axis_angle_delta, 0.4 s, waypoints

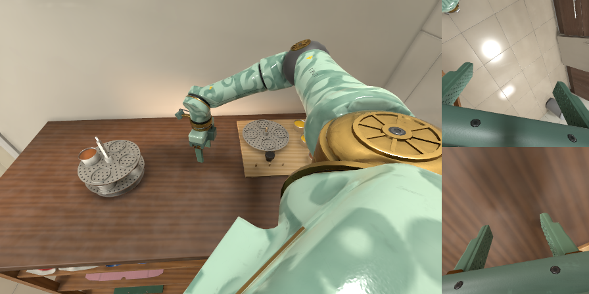R 435 -433 71, -1 -1 -100, 34 -94 1, 66. L 350 208 328, -19 48 -86, 4 88 48, 110. Base. Head -53 46. Camera 88 -65 609, 42 -56 -72, -80 -60 0

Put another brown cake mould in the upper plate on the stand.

right position: 0.0 0.0 0.0
left position: 0.0 0.0 0.0
base: -4.8 -3.7 -4.3
